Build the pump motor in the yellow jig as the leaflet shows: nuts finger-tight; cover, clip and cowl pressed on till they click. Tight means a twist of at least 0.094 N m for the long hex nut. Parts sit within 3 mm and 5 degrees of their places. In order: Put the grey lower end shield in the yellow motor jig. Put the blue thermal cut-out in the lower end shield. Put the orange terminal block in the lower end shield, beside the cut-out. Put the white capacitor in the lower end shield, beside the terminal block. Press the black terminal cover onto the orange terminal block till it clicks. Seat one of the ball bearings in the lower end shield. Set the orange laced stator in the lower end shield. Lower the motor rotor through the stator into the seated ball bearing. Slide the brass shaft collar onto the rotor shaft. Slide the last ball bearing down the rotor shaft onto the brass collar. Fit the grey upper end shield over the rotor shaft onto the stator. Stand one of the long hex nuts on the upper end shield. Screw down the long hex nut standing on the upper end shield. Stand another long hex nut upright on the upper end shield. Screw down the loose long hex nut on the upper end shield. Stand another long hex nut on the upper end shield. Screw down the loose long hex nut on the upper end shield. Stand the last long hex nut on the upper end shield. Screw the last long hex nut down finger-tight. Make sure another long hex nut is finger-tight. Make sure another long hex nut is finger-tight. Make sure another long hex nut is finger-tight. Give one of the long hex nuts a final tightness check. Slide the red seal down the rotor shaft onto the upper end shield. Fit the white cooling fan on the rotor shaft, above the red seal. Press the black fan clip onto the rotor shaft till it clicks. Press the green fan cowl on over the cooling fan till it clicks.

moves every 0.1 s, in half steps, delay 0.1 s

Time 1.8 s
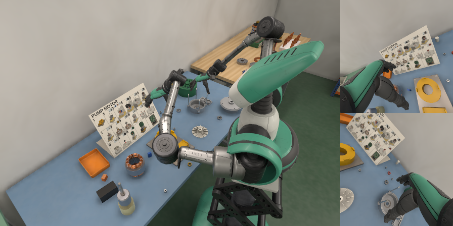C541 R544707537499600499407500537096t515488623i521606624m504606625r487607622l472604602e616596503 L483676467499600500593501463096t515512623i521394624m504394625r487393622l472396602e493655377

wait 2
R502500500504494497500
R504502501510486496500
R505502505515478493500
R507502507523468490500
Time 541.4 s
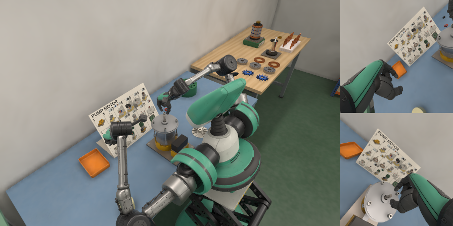C541 R488692469500600501420500561014t515526624i515567626m506544574r490540566l478539559e572647511 L442680404500600500562500422014t515473624i515432626m506456574r490460566l479460559e464689323

R504564453498482500500
R502564477498492500500
R503546491
R500524500
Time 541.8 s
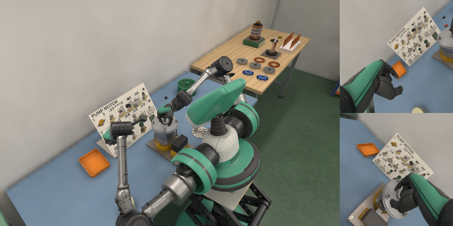C541 R489702457501600500412501548014t515526624i515567626m506544574r490540566l478539559e567649511 L442680404500600500562500422014t515473624i515432626m506456574r490460566l479460559e464689323

R500508500
hold
hold
hold
R500512500500498500500t500501500i500497499e502498500
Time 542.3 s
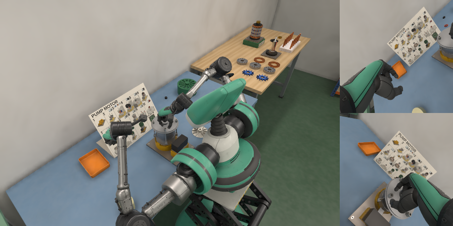C541 R489706457501600500412501548014t515526624i515567626m506544574r490540566l478539559e566650512 L442680404500600500563500422014t515473624i515432626m506456574r490460566l479460559e464689323

R498524500502496502500t501506499i501492498m500500499r500500499l501500499
R498528500502496502500t500501500i500498499m499500500r499500500l501500500
R498526500t501506499i501494499m500500499r500500499l501500499
R500516500500498500500t500498501i499504501m500500501r500500501l500500501
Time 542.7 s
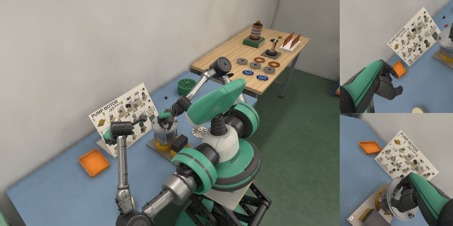C541 R489710457500600501411500546009t515529624i516563624m506543574r490540566l479539559e566651512 L442680404500600500563500422014t515473624i515432626m506456574r490460566l479460559e464689323

Rt500503500i500498500m501500500r501500500l500499500
Rt500497501i499504501m500500501r500500501l500500501
Rt500498500
hold
hold
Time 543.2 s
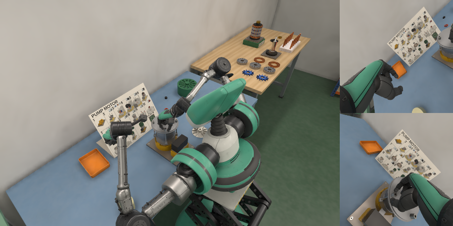C541 R489711457500600501411500545010t515529624i515564625m506543574r490540566l479539560e565651512 L442680404500600500563500422014t515473624i515432626m506456574r490460566l479460559e464689323

hold
R500500502498502500500t500503500i500498500
R500500502498504500500t500505500i500495500
R500500502
Rt500504500i501495500
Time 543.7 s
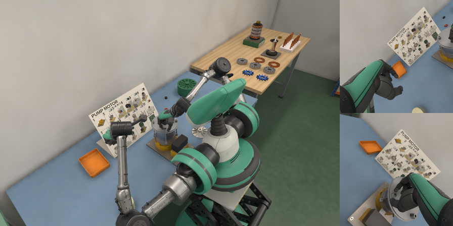C541 R489712457500600500411500546008t515530624i515564625m506543574r490540566l479539560e566652512 L442680404500600500563500422014t515473624i515432626m506456574r490460566l479460559e464689323

Rt500503500i501495500
Rt500503500i501495500
Rt500499500i500499500
Rt501515495i502484494m500500498r500500498l500500499
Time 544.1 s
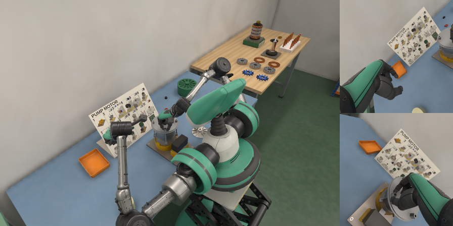C541 R488711458500600500412500547003t515534624i516559626m506543574r490540566l479539560e566652512 L442680404500600500563500422014t515473624i515432626m506456574r490460566l479460559e464689323

Rt504530486i506469484m500500497r500500497l500500497
Rt506540477i509460474m500500497l501500497
Rm500500497r500500497
Rt505539478m500500497r500500497l501501498
Rm500500497l501500498
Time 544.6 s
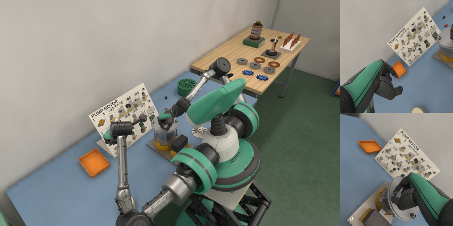C541 R489712458500600500412500547000t516536623i516557625m506544571r490540563l479539557e566652512 L442680404500600500563500422014t515473624i515432626m506456574r490460566l479460559e464689323

R500498500i509460474m500500497r500500497l500500498
Rm500500497r500500497l500500498
hold
R500498500500502500500m500500497r500501497l500501498
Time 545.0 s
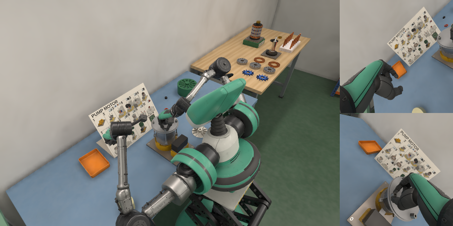C541 R489712458500600500412500547000t515536623i516557625m507544567r490540560l479540554e566652512 L442680404500600500563500422014t515473624i515432626m506456574r490460566l479460559e464689323

R500498500500512500500
R500498500500522500500
R500498500500528500500m500501498r500501499l500501498
R500498500500530500500
